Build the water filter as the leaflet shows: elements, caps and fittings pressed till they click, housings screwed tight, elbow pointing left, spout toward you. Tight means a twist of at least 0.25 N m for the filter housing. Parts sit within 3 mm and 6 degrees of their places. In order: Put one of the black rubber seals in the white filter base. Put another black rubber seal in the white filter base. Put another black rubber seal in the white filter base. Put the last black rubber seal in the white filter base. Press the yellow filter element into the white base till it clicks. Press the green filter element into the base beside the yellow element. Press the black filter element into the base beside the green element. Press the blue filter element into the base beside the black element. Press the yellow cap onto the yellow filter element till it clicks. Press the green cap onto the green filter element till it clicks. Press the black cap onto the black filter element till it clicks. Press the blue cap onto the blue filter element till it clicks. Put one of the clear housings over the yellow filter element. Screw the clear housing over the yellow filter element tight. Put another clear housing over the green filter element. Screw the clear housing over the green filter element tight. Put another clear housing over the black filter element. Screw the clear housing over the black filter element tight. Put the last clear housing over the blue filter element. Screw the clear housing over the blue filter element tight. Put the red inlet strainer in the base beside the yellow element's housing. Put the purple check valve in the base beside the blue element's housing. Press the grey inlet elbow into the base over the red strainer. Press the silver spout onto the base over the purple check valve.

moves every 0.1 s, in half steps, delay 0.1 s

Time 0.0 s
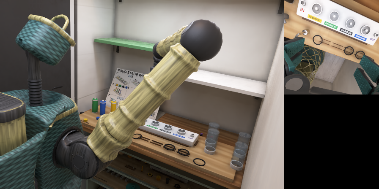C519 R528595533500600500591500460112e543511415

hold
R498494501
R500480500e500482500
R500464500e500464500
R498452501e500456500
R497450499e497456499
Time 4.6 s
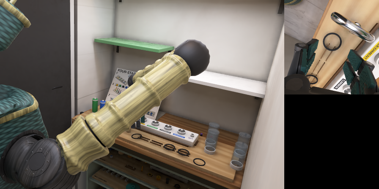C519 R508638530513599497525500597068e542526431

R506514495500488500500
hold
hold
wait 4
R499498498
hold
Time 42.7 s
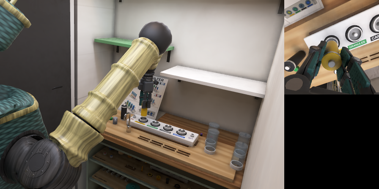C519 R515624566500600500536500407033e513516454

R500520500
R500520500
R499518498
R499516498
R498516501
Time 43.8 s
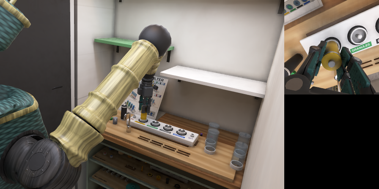C519 R515631566500600500536500407033e513519457

R497498499500500500511
hold
hold
R502498499
R500486500e506498493
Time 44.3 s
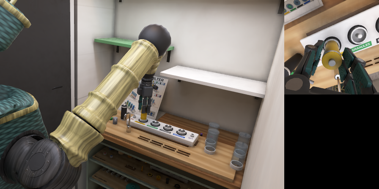C519 R515631566500600500536500407044e513518457

R498466501e503492488
R496438500e494480483
R490418502500498500508e486472480
R474422510502496499500e480474490
R452444520501492497500e473482504
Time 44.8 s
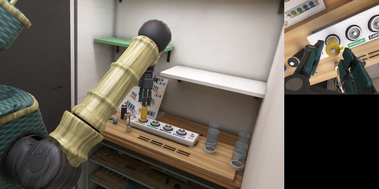C519 R514616566500600501537501407049e512514453

R424474531501486497500
R400496542501482497500
R388512547501478497500
R384520549503478497500e444514550
R383526547503478497500e446518549
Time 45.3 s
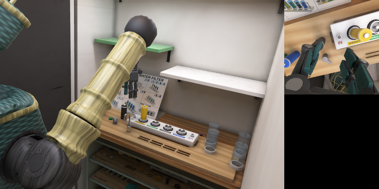C519 R490613576502600502551501414052e500512460

R383526547503478497500e440520552
R384524549503478497500e438522551
R381524548504478498500e435526550
R383524547503478497500e432528549
R387522546503480497500e431532547
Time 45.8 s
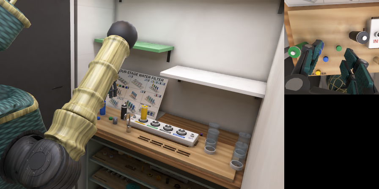C519 R457620589505600505568501427052e483518474

R400520542503482497500e440532541
R418518533504484498500
R446512522502490499500
R466506513502494499500
R485502505
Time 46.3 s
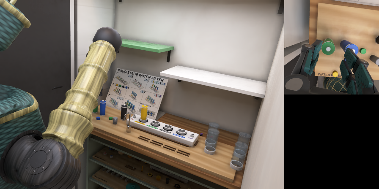C519 R436624598507600507577499437052e468526485

hold
R502498499
hold
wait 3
R502500499
hold
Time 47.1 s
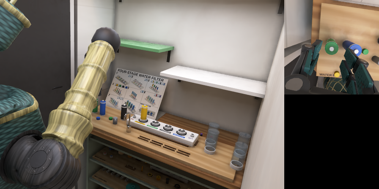C519 R434624598506599508578500437052e466527485

hold
hold
R498510501
R499524503
R503542505
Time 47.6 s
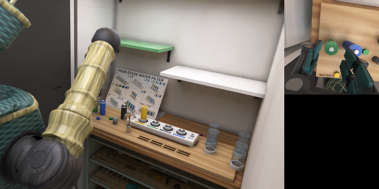C519 R434626598506599508578500437052e466527485

R505552506
R504552505
R502542504e504522514
R501528502
R501516502
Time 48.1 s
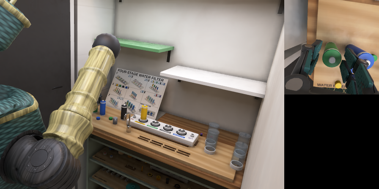C519 R435638600506600508578500437052e466533489

R500506500
R500502500500500500472
R500500500
hold
hold
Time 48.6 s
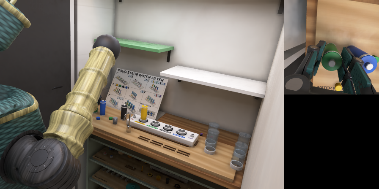C519 R435640600506599508578500437034e467534490

R500498500
R500486500
R499468498
R499438498
R499412498e501466478
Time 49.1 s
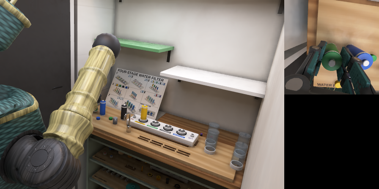C519 R435635600506599508578500437034e466532489

R500394496e504462474
R505388491e504458470
R517398479e514454463
R532418463e526450455
R548446442e544444442
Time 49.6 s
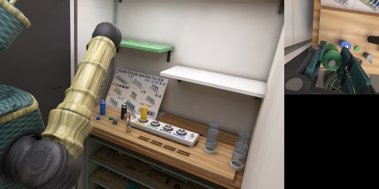C519 R438608597507599508578500437034e468521481

R563470427e556444435
R580484421e567450430
R589490421e571458430
R599494428e573468433
R605494436e574478435
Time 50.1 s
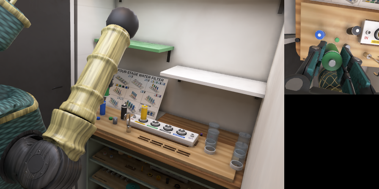C519 R458601577506599509578501437034e483507463

R610492443e571486439
R610492447e568490442
R611492449e568494442
R612492453e564498444
R615494458e562506449
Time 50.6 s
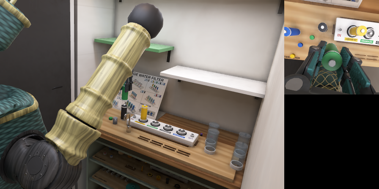C519 R488599562506599509578501437034e503503446

R617492466e561510455
R617492477e554516464
R618494488e550522475
R604508496
R588526499
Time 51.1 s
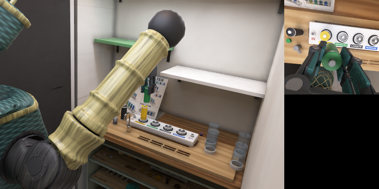C519 R520598556506599508578500437034e520506434

R562554500
R542574500e530532513
R522582501
R507576501
R498554501
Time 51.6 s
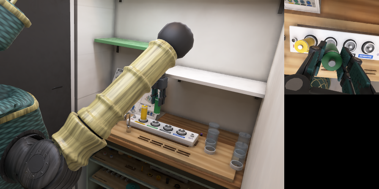C519 R534615556506599508578500437034e528514436

R497530499
R499512498
R500504500
hold
hold
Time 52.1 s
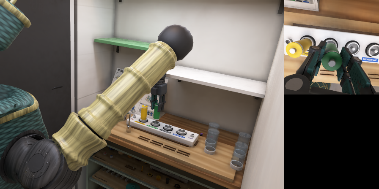C519 R534622555507599508578500437034e528517439

hold
hold
R498508501
R498516501502500499500
R498522501e505508502
R497522499e506510504
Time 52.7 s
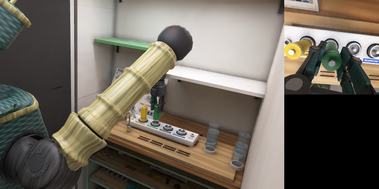C519 R534624556507599509578500437034e528517439

R499522498e504510505
R500520500
R500518500
R498518501
R498516501
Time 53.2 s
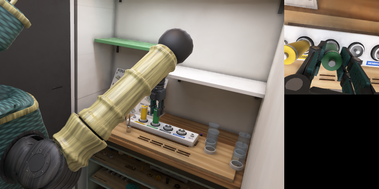C519 R534630556507599509578500437034e529519441

R500514500
R499510498
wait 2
R499506498
R497502499500500500514
R497500499500500500510
hold
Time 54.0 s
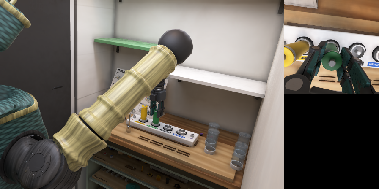C519 R534631556507599509578500437035e530520441

R500498500
R500496500
R500488500
R500474500
R496450500e497484484
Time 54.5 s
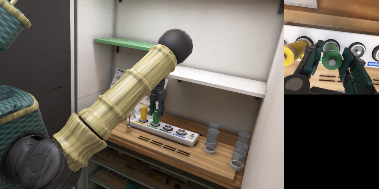C519 R533630556507599509578500437044e529519441

R490432498500500500508e494476478
R477438493e488472479
R460458490e482474484
R435484488e475474494
R414502491e467474504
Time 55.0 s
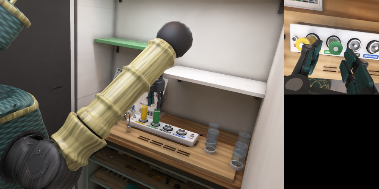C519 R529616554507599509578500437052e527513436

R401512504e458480524
R391518522e449490543
R394520542e445500558
R402522556e446510569
R415518570e449522576
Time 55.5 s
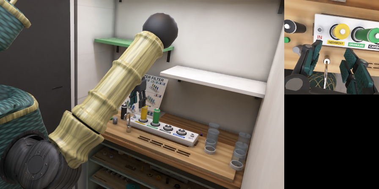C519 R502619558507599509578500437052e514509444

R431516580e452532577
R447514577
R466512564
R482506546
R491502528
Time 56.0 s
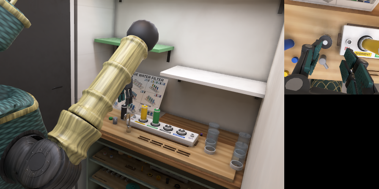C519 R485624577507599508578500437052e502516463

R495500513
R497498503500500500500
hold
hold
R503510501
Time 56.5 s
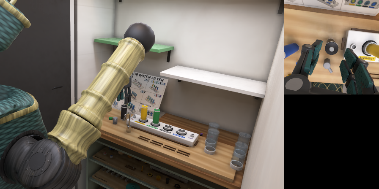C519 R483624581507599508578500437052e500519466

R501524502
R502542504
R503554505e508526518
R503554505
R503542503
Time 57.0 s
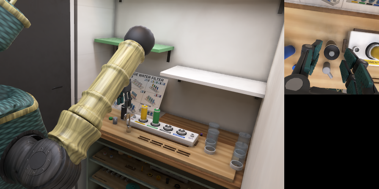C519 R484632582507599508578500437052e500522469

R501528502
R500516500
R500508500
R500502500500500500472
hold
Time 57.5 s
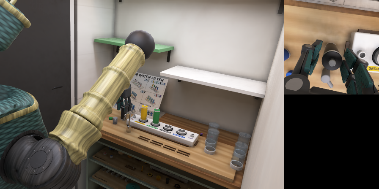C519 R484640582506599508578500437052e500525472

hold
hold
R500498500
R500486500
R499470498
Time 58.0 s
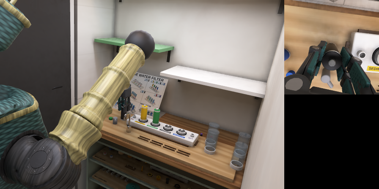C519 R484640582506599508578500437033e500525472

R502444495
R505426487e509468467
R517426466
R530436445
R546448424
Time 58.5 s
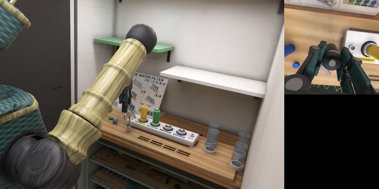C519 R486625579507599508578500437033e502518465

R561458412e552460412
R578460416e561472412
R589462426e558480416
R595460434e554488422
R600460441e552494426
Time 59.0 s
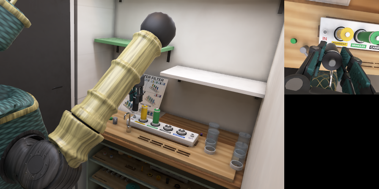C519 R504613558506599509578501437033e515508442

R605458450e549500434
R609460459e547506443
R609462474e540512457
R604468487e535518475
R590486498
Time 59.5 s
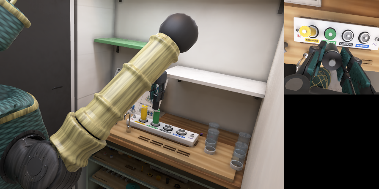C519 R533602545506599508578500437033e529509424

R572510504
R549542506
R533568505
R517578503e521530517
R507574501
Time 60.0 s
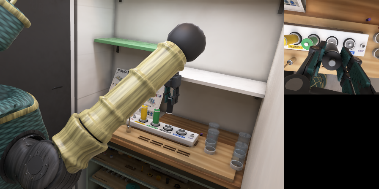C519 R551608546507599508578500437033e535515426

R502556499
R497532499
R496512500
R498502501
hold
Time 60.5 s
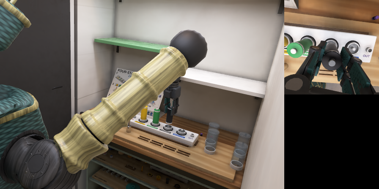C519 R552621546507599508578500437033e538519428

hold
R499506498
R498516496502500499500
R499522498
R497522499
